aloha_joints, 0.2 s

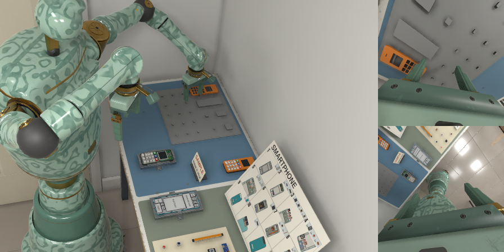R joints 138 36 -95 108 -93 123 -149, 347 -138 510, 0 0 -100, 0 -100 0, 110. L joints 72 82 -102 84 108 -65 -11, 351 562 65, -1 0 -100, -53 -85 1, 71. Torso joints 393. Base. Camera 761 -1052 1465, -18 70 -69, 95 31 7
[1.248, 1.423, -1.779, 1.470, 1.883, -1.136, -0.196, 0.65, 2.407, 0.628, -1.655, 1.884, -1.615, 2.142, -2.599, 1.00, 0.393, 0.000, 0.000, 0.000]

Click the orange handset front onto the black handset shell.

[1.231, 1.381, -1.757, 1.269, 1.999, -1.159, 0.067, 0.65, 2.407, 0.628, -1.656, 1.884, -1.615, 2.143, -2.600, 1.00, 0.393, 0.000, 0.000, 0.000]
